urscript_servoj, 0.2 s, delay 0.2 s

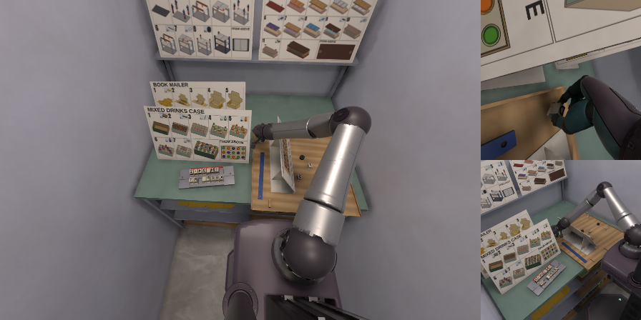R joints 23 73 41 85 52 -19 -124, 678 70 43, 22 -26 -94, 76 65 0, 9, tips 15 29 124, 15 62 126, 7 44 68, -10 40 60, -21 40 55. Torso joints 820. Base. Head 3 57. Camera 13 157 842, 54 3 -84, 5 -100 0
servoj([0.3999, 1.2731, 0.7129, 1.4905, 0.9087, -0.3278, -2.1712])
rq_move(231)
set_thumb([0.015, 0.029, 0.124])
set_index([0.015, 0.062, 0.126])
set_middle([0.007, 0.044, 0.068])
set_ring([-0.010, 0.040, 0.060])
set_little([-0.021, 0.040, 0.055])
set_torso([0.820])
set_base([0.000, 0.000, 0.0000])
set_head([0.0485, 1.0009])

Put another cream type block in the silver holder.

servoj([0.3819, 1.1774, 0.6805, 1.5206, 1.0316, -0.2919, -2.2203])
rq_move(255)
set_thumb([0.017, 0.047, 0.118])
set_index([0.018, 0.043, 0.119])
set_middle([0.007, 0.044, 0.064])
set_ring([-0.010, 0.041, 0.057])
set_little([-0.021, 0.040, 0.052])
set_base([0.000, 0.000, 0.0001])
